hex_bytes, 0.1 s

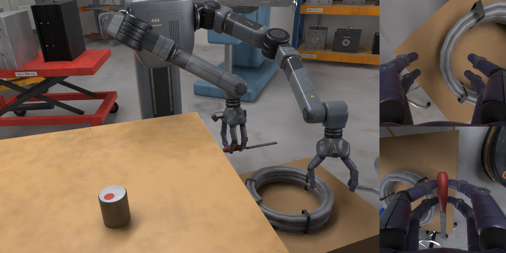R 156 703 1161, 2 99 -17, -32 17 93, 17, tips 22 -18 175, 22 19 175, -22 17 174, -22 -17 174. L 490 749 958, 2 97 -26, -95 10 30, 110, tips 22 65 176, 22 -65 176, -22 -65 176, -22 65 176. Camera 1276, -2 46 89, 100 4 0

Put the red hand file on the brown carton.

7D884A92E800800800FBE800800800800800800800800800800800800800800800800800800452800800800800800800800800800800800800
